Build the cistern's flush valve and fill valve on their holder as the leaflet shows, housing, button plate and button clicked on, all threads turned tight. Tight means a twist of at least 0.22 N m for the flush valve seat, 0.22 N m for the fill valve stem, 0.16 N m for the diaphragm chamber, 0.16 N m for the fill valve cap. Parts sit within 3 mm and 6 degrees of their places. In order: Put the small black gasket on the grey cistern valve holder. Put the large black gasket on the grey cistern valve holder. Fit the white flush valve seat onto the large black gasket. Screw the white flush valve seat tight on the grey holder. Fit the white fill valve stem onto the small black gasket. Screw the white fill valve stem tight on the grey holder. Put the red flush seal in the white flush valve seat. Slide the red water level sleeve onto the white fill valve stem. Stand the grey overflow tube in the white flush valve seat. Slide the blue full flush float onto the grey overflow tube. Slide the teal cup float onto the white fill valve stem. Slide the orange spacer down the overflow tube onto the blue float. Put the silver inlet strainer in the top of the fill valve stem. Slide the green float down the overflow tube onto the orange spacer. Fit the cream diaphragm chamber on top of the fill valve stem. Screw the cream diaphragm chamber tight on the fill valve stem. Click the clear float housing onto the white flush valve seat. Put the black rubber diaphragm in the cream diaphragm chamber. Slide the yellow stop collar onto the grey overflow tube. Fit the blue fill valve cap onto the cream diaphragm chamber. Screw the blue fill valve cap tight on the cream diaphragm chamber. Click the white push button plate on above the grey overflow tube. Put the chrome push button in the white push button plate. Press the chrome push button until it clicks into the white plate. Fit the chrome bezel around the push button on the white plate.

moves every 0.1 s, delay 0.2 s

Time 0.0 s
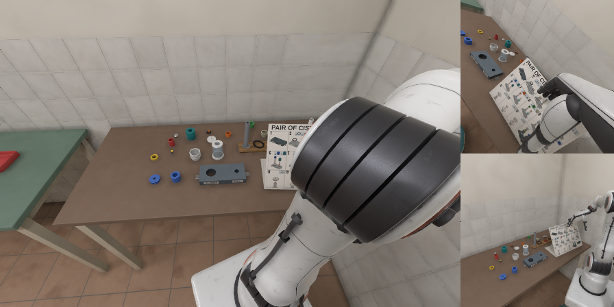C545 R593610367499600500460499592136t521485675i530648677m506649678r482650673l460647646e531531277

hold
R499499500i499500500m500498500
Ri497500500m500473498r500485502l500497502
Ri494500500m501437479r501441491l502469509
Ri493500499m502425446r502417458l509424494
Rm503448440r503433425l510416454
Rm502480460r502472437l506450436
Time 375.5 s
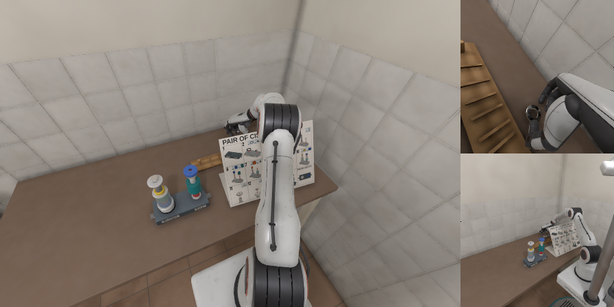C545 R509678455499600499421500561029t523531655i523602657m509562605r486557594l470556584e531571346

hold
R500499499
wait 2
R499499498
hold
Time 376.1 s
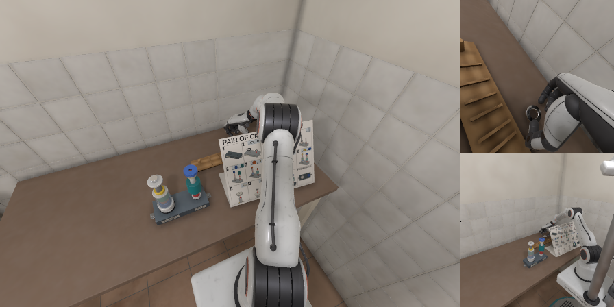C545 R508678455499600499421500561029t523531655i523602657m509562605r486557594l470556584e531571346

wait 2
R500500499
R500502498
R500504498
R500505499
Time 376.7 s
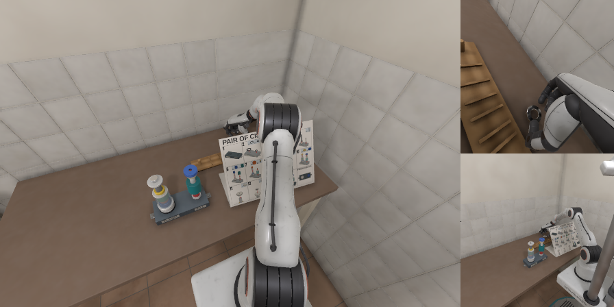C545 R508678455499600499421500561029t523531655i523602657m509562605r486557594l470556584e531571346

R500505499
R500505499
R500505498
R500505499
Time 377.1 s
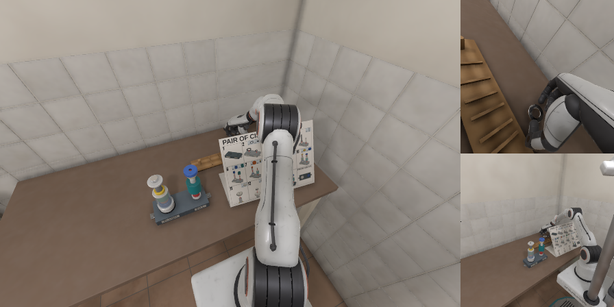C545 R508681455499600499421500561029t523531655i523602657m509562605r486557594l470556584e531572347

R500505499
R500504499t500502499i500498499
R500499499t500505499i500495500
hold
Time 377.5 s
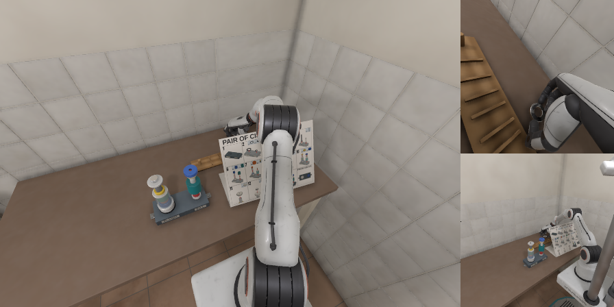C545 R508683455499600499421500561029t523531655i523601657m509562605r486557594l470556584e531573347

Rt501506500i501495500
Rt500502499i500499499m500500499r500500499
Rt500502499i500498499m500500496r500501496l500500497
Rt500502499m500500495r500500496l500500496
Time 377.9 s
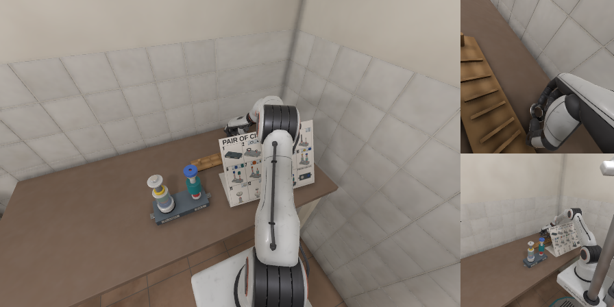C545 R508683455499600499421500561024t523535655i524598657m509562605r486557594l470556584e531573347

Rt501504499i501496499m500500495r500500496
Rt501507498i501493497m500500496r500500496l501501496
Rt501508498i501493497m500500496r500500496
Rt501508498i501493498m500500496r500501496l501501497
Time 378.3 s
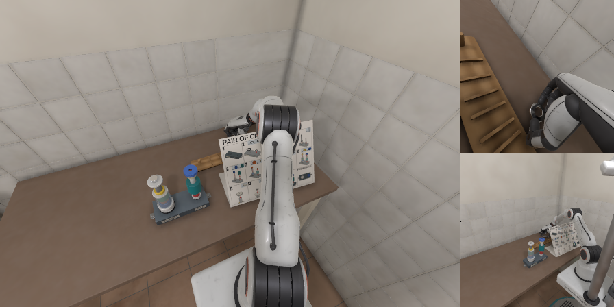C545 R508683455499600499421500561024t523535655i524598656m509562600r486557589l470556581e531573347

Rm500500496r500501496l500501497
Rm500500496r499501496l500501497
Rm500500496r499501496l500501497
R500495498m500501496
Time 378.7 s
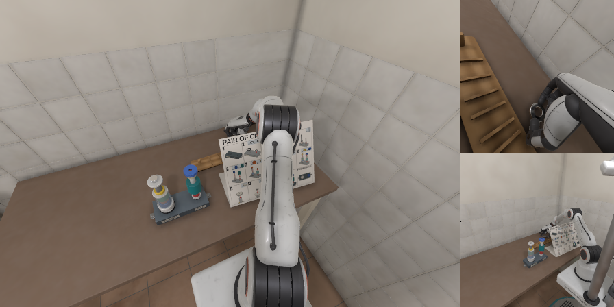C545 R508683455499600499421500561023t524536655i524597656m509562595r486558584l470557576e531573347

R500481498r500502498l500501498
R500465498
R498450496
R495442492m500501499r499502499
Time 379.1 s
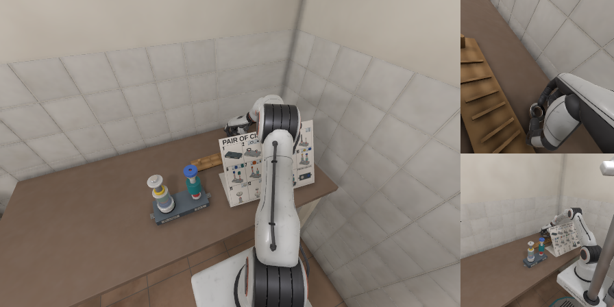C545 R508680455499600500421500561023t524536655i524597656m509563590r486559580l469559573e531571346

R491438487
R487441481
R482444474
R478448468499499500500
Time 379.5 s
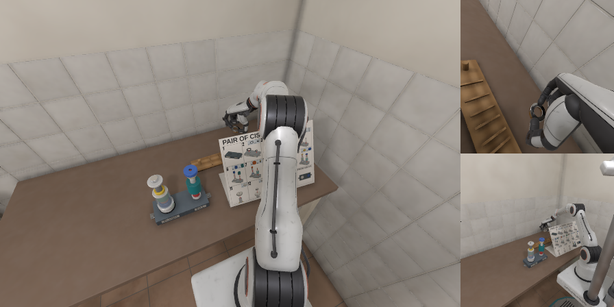C545 R506657452499600500421499561024t524536655i524597656m509564589r485561579l469559572e530560338

R475453463
R473458459
R470464455
R469469453
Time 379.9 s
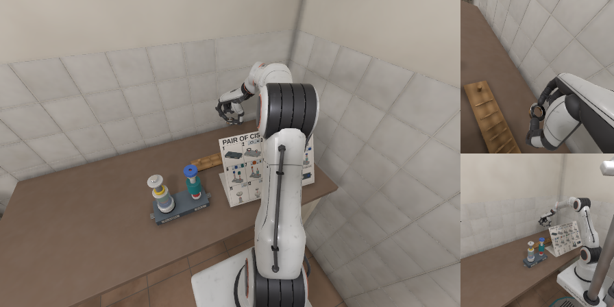C545 R498635439499600501420499561024t524536655i524597656m509564589r485561579l469559572e526547323

R467474451
R466478449
R466482448
R465485447
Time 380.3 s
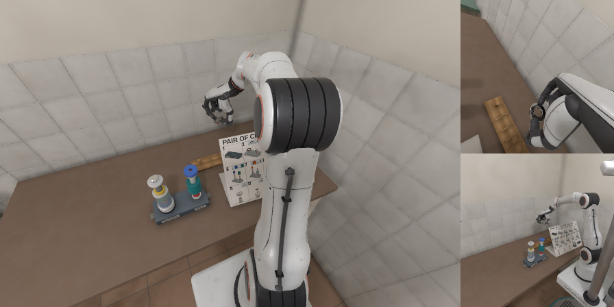C545 R485621419499600501420499561024t524536655i524597656m509564589r485561579l469559572e523536302

R465489446
R464492446
R464494446
R465496447
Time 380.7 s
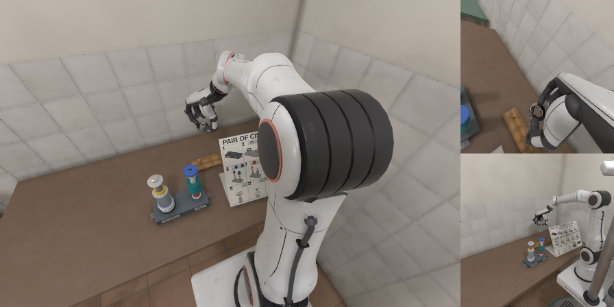C545 R470615397500600501420499561024t524536655i524597656m509564589r485561579l469559572e523532283

R465500446
R465502447
R465505447
R466507449
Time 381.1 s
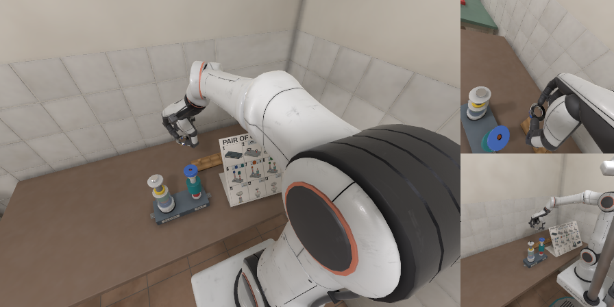C545 R455614374500600500420500561024t524536655i524597656m509564589r485561579l469559572e528531267

R470510453
R475514461
R484518476
R492519488
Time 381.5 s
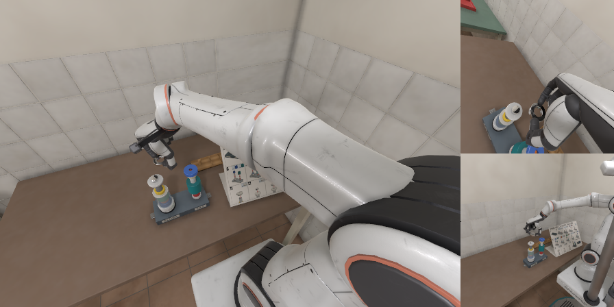C545 R441618352500600500420500561024t524536655i524597656m509564589r485561579l469559572e536533260

R498512496
hold
hold
hold
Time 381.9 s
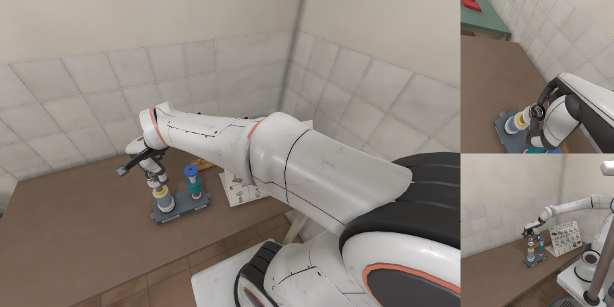C545 R436625345500600500420500560024t524536655i524597656m509564589r485561579l469559572e538533261

hold
R502500501
hold
hold
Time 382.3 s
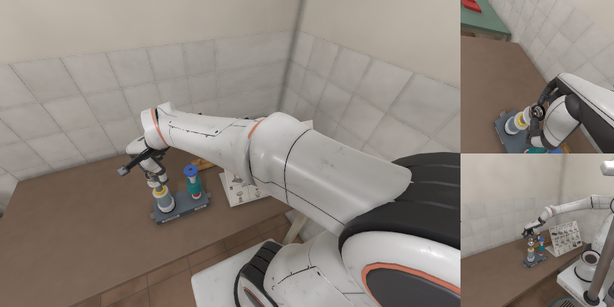C545 R436624345500600499420500560024t524536655i524597656m509564589r485561579l469559572e537533261

hold
R501501500500500501500
R501503500501500502500
R501505500501500502500
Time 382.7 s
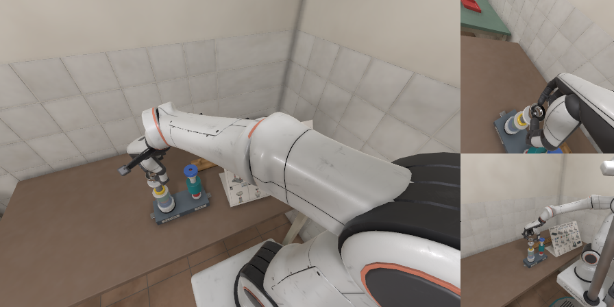C545 R437625346499600499420500560024t524536655i524597656m509564589r485561579l469559572e537533261

R500505500501500502500
R500505500
R501505500
R501505500
